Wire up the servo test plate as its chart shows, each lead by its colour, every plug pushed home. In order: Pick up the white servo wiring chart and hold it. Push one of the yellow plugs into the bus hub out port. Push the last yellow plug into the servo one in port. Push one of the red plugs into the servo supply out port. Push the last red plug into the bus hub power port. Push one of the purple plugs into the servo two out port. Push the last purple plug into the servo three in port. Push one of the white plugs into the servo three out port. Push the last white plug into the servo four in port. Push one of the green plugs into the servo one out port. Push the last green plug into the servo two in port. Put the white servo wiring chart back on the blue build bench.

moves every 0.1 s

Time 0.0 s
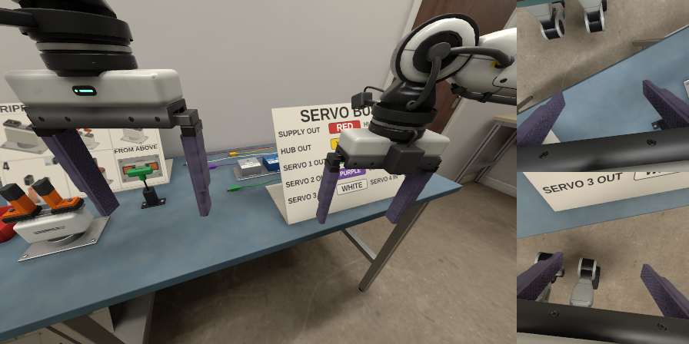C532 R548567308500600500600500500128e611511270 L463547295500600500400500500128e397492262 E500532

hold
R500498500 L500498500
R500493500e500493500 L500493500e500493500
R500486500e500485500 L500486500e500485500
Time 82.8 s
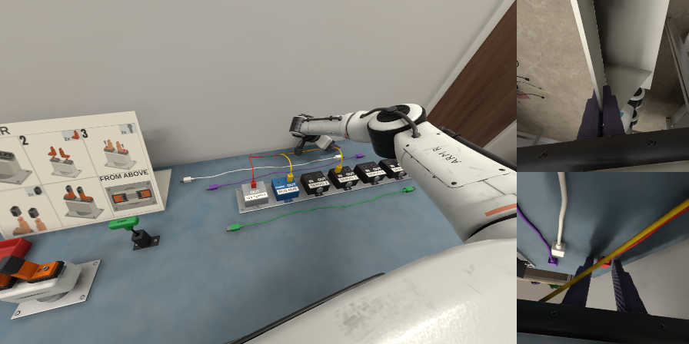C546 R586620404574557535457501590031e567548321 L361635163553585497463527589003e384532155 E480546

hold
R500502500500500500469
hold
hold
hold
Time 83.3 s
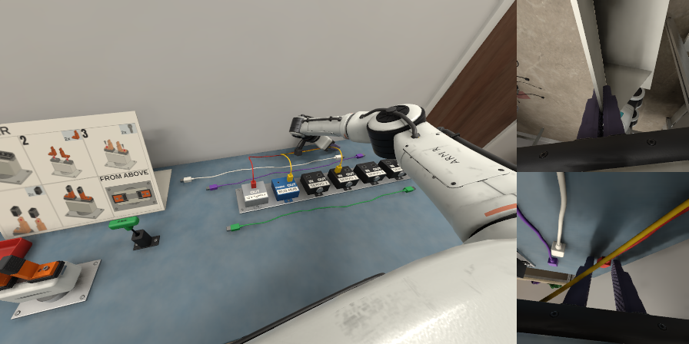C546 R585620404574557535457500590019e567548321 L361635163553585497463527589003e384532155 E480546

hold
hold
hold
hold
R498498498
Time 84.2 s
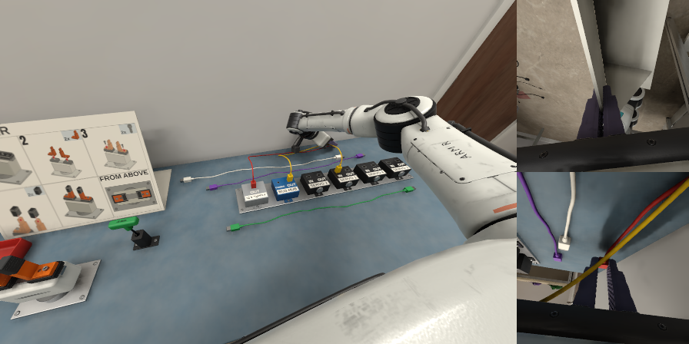C546 R582615402574558535458500591015e569543321 L361635163553585497463527589003e384532155 E480546

R483466480502506506500
R485463476503508508500
R486463474505510510500
R486466473505511512500
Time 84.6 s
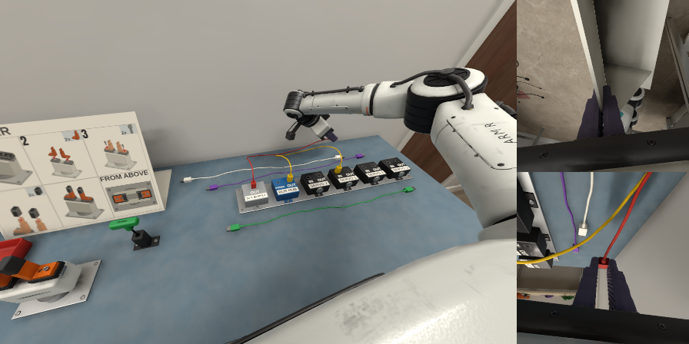C546 R573598391569565531469489594015e577531320 L361635163553585497463527589003e384532155 E480546

R486471472505512513500
R486478472506512513500
R485483473506512513500e514488493
R483486474506513513500
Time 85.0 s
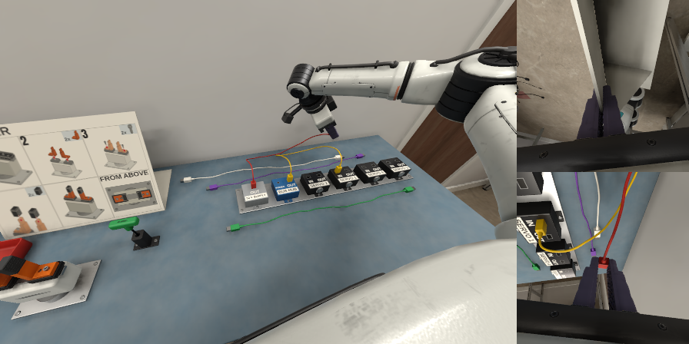C546 R567587379560575527488475596015e585525316 L361635163553585497463527589003e384532155 E480546

R482489475506513514500
R482492476506512514500
R481495477505512514500
R479497479505512514500
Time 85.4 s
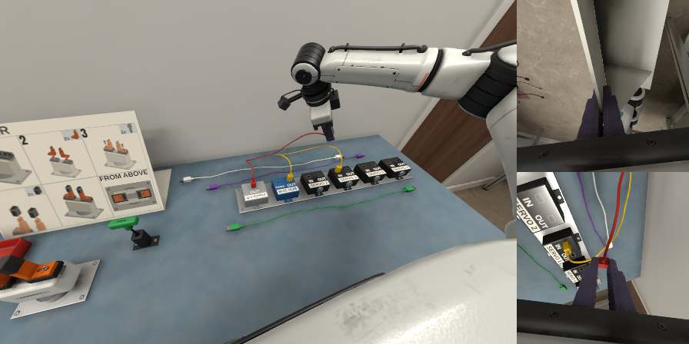C546 R559583369548584525512466593015e591523313 L361634163553585497463527589003e384532155 E480546

R479499480506512514500
R479500481506512513500
R479500482506512513500e507498496
R479501483506512514500
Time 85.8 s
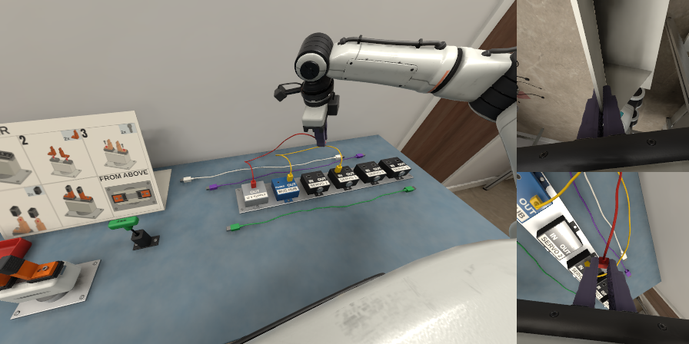C546 R549583360534590526536462585015e594523312 L361634163553585497463527589003e384532155 E480546

R479500484506512514500
R478500486506511514500
R478501487506511514500
R479502488506512514500
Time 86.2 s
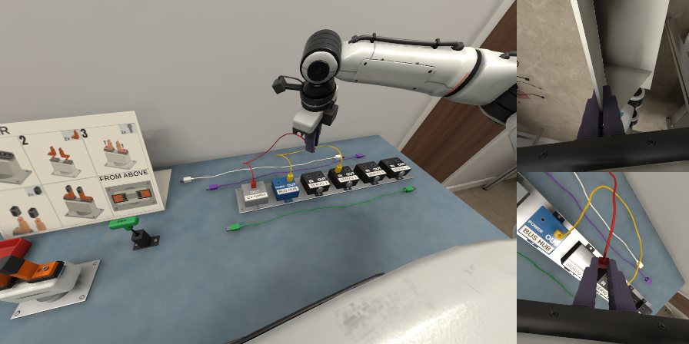C546 R541583354521593530556463574015e598525310 L361635163553585497463527589003e384532155 E480546

R480504488506512514500
R480506489506511513500
R480508491506511513500
R481511491506511514500
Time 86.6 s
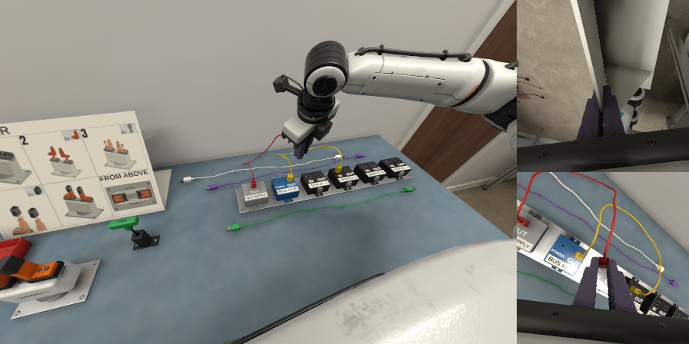C546 R530585348507593537577472557015e600527309 L361635163553585497463527589003e384532155 E480546

R482512492506512514500
R483512492506512514500e505506498
R483512493506511514500
R485512494507511513500
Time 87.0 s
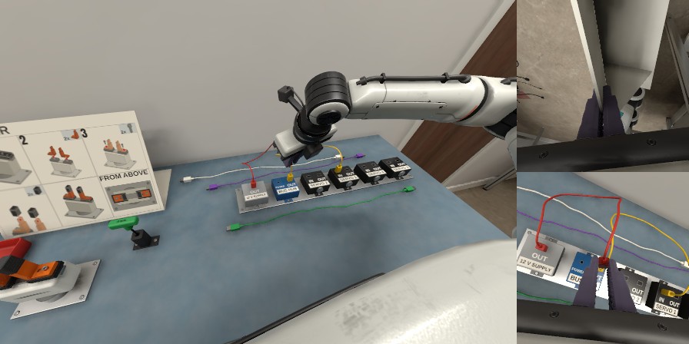C546 R523591345495589546591485540015e601530309 L361634163553585497463527589003e384532155 E480546

R486513494506511512500
R489515495505509511500
R492517496504506509500
R495518497502504506500
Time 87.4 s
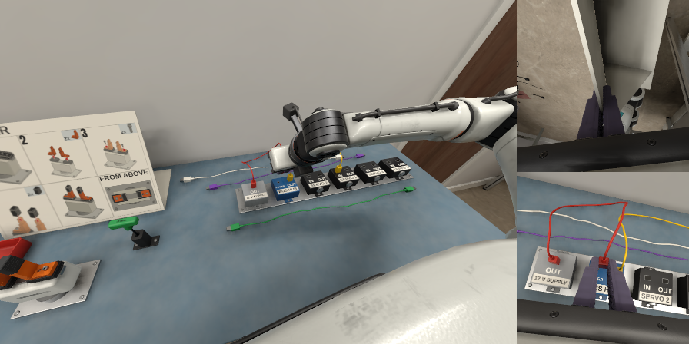C546 R517597343488583554597498526015e601536309 L361634163553585497463527589003e384532155 E480546

R497517498501502503500
R499513499501501501500
R500509500
hold
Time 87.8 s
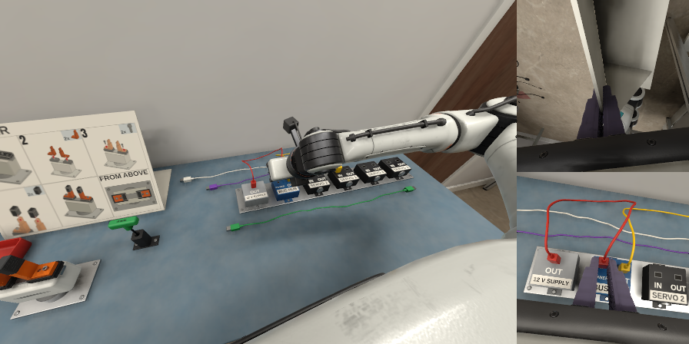C546 R517603342487582556597500524015e600539310 L361634163553585497463527589003e384532155 E480546

hold
R500500500
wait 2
R500502500
R500503500
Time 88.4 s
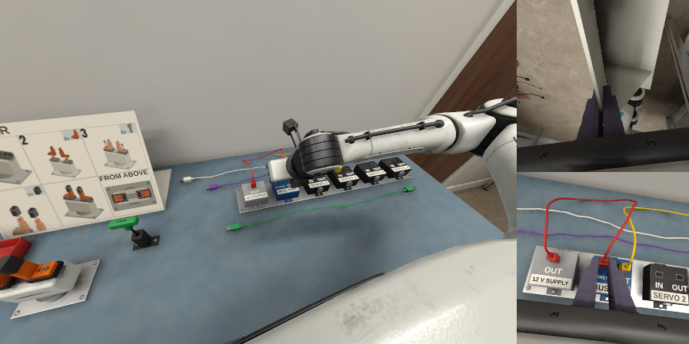C546 R517604342487582555597500524015e600539310 L361634163553585497463527589003e384532155 E480546

R500504500
R500504500
R501505500
R501505500
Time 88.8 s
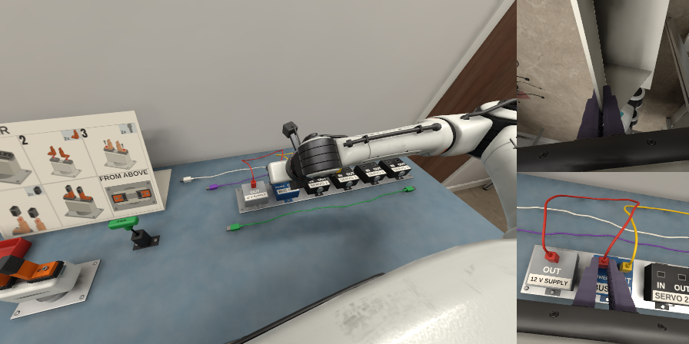C546 R517606342486582556597500524015e600540310 L361634163553585497463527589003e384532155 E480546

R501506500
R501507500
R501507500e497499501
R501509500
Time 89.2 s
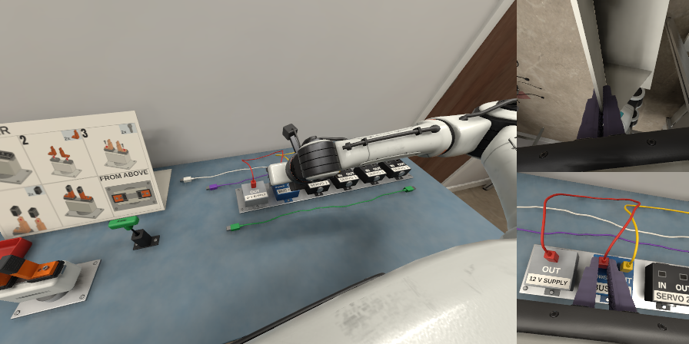C546 R516606343486581557597500524015e600540310 L361635163553585497463527589003e384532155 E480546

R501510500
R501511500
R501513500
R500511500
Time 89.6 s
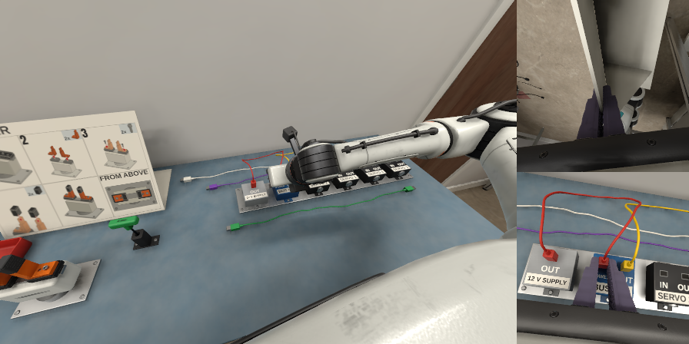C546 R516608343486581557597500524015e600541310 L361635163553585497463527589003e384532155 E480546

R501511500
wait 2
R501505500498500500500
R500501500499500500513
R500500500
